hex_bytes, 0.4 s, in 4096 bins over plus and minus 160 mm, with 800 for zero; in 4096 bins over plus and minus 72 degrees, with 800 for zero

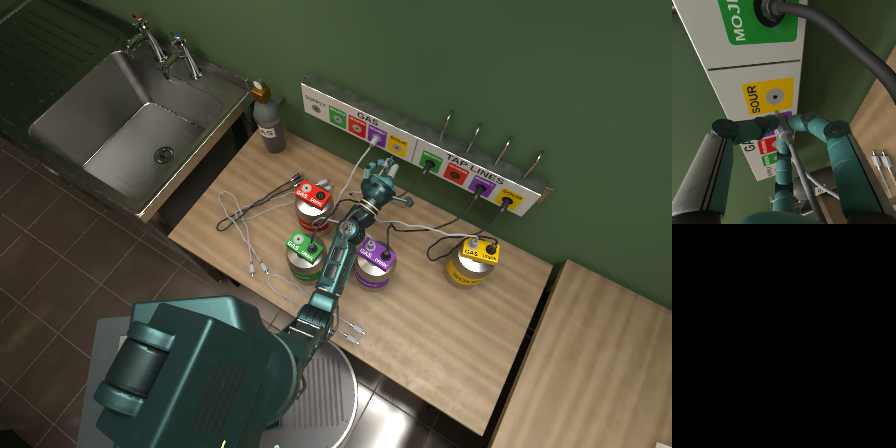R 124 995 631, 27 29 92, -61 79 -7, 12, tips 0 -16 150, 13 7 150, -11 7 150. Base. Camera 1293, -2 91 41, 100 2 0

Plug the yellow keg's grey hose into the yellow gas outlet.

8138188957E580B7E5AF3800800800800800800800800800800800800
